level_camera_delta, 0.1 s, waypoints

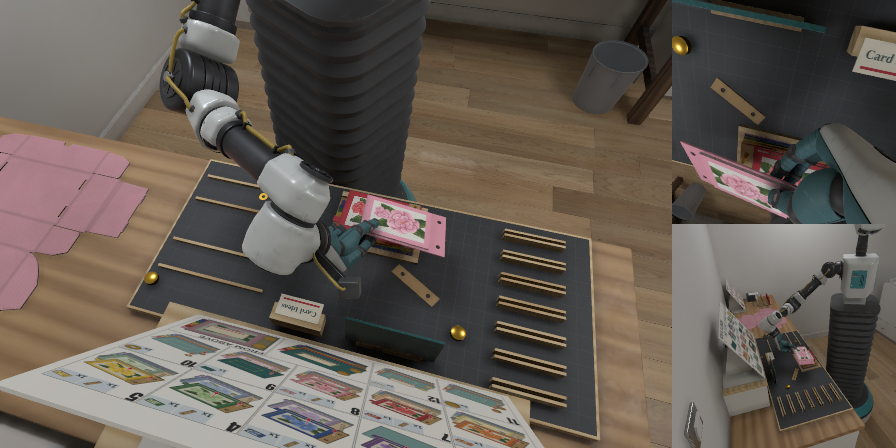R 41 596 366, 67 25 70, -17 97 -18, 1, tips 16 39 125, 24 55 126, 7 55 125, -10 43 56, -22 42 51. Base. Camera 725, -2 85 53, 100 3 0

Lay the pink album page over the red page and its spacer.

R467515545524504494499t501510497i499494498m499495498r500500500l501500500 B500501501
